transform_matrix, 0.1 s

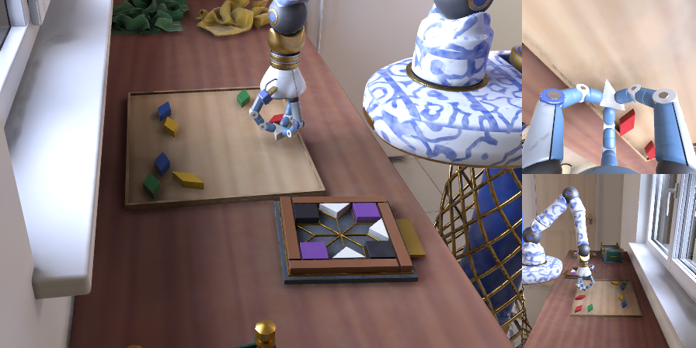R 377 -68 36, 2 1 -100, 41 -91 0, 20, tips 0 -18 133, 15 8 132, -15 9 133. Base. Camera 640 1050 667, -17 -82 -54, -98 18 3
matrix: 0.910 0.414 0.016 0.377 0.414 -0.910 0.012 -0.068 0.020 -0.004 -1.000 0.036; gripper: 0.020; thumb: 0.000 -0.018 0.133; index: 0.015 0.008 0.132; middle: -0.015 0.009 0.133
base: 0.000 0.000 0.000

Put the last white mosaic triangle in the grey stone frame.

matrix: 0.910 0.414 0.009 0.379 0.414 -0.910 0.015 -0.037 0.015 -0.010 -1.000 0.049; gripper: 0.005; thumb: 0.000 -0.016 0.131; index: 0.011 0.007 0.130; middle: -0.011 0.007 0.130
